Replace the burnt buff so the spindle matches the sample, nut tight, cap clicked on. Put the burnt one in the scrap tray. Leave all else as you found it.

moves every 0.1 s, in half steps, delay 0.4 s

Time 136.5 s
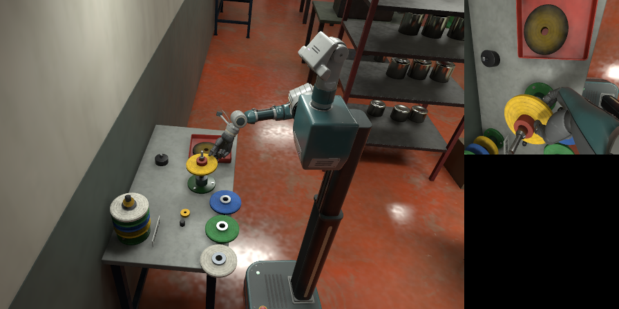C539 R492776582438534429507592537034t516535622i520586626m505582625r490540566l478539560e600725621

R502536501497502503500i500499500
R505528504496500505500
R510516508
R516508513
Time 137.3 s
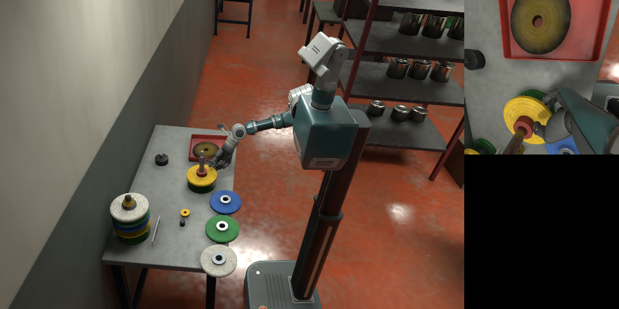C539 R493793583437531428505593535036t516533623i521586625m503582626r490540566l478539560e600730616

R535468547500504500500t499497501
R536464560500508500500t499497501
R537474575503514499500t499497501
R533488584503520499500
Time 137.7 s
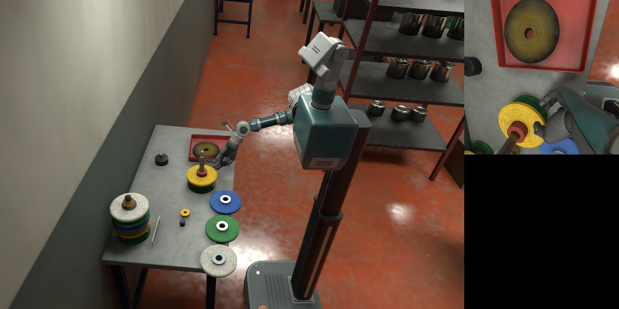C539 R499792590437531428506593535036t516533623i521585625m503582626r490540566l478539560e605726618

R529496583501522498500
R525498572501518498500e518486499
R518498552503514499500
R510498534503510499500
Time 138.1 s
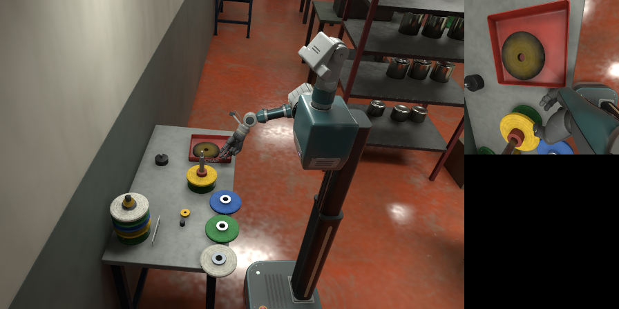C539 R506786606432532434509593536039t515530624i521585625m503582626r490540566l478539560e613718621

R505500515
hold
hold
hold
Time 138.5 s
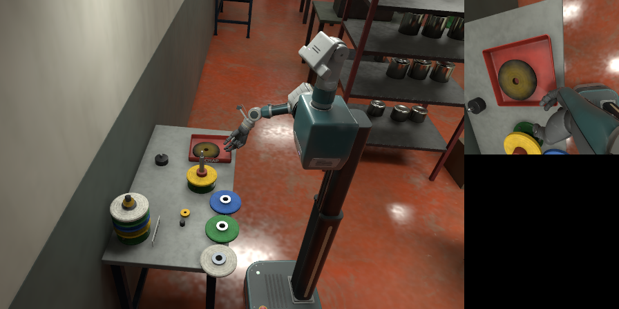C539 R511786620425534443515592535040t515529624i521585625m503582626r490540566l478539560e618715620

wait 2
R499500497
hold
R498498499
R498498499
hold
B500501500
B500506498
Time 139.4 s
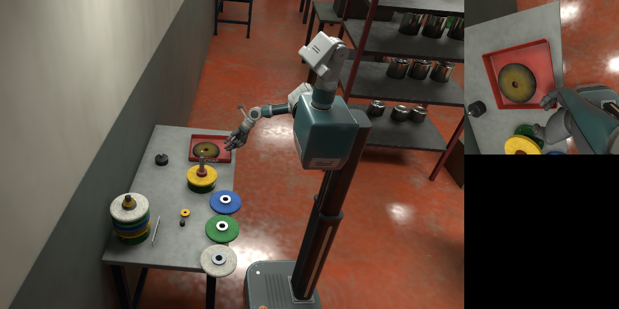C539 R511786622424534444515592535040t515529624i521585625m503582626r490540566l478539560e618715620

B499515495
R500498494 B498527491
B497538488
B497547485
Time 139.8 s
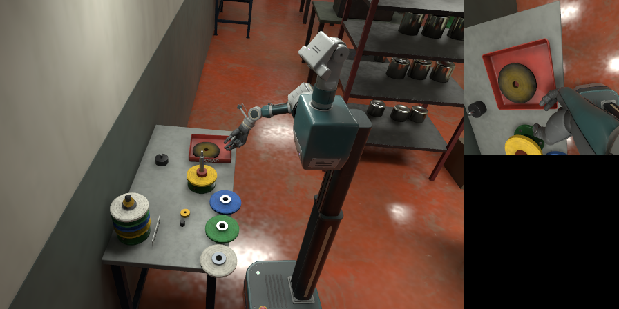C539 R511786622424534444515592535040t515529624i521585625m503582626r490540566l478539560e618715620

B497554483
B497560481
B497564480
B497567479
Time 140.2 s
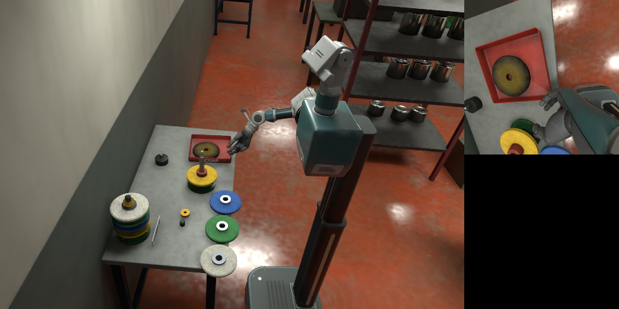C539 R516786612423534447516592535040t515529624i521585625m503582626r490540566l478539560e622715609

B497567478
B497565479
B497561480
B497556482
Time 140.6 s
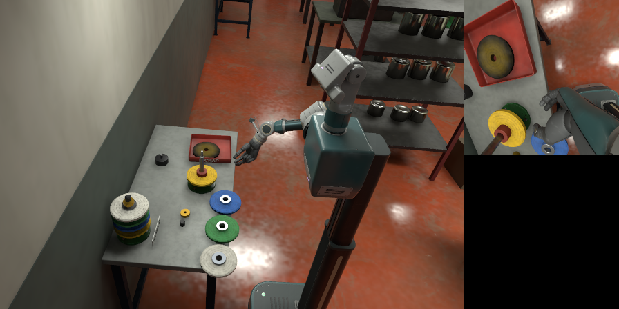C539 R524786590420534451518592534040t515529624i521585625m503582626r490540566l478539560e630715582

B497550484
B497542487
B498532490
B499521493
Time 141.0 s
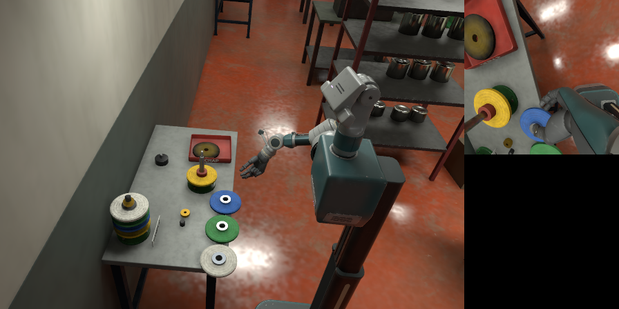C539 R532786566417534456520592533040t515529624i521585625m503582626r490540566l478539560e637715552

B500509497
hold
hold
hold
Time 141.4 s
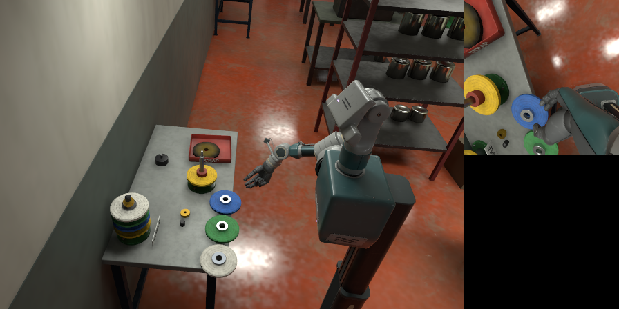C539 R536786552415534460522592532040t515529624i521585625m503582626r490540566l478539560e640715532

hold
hold
hold
hold
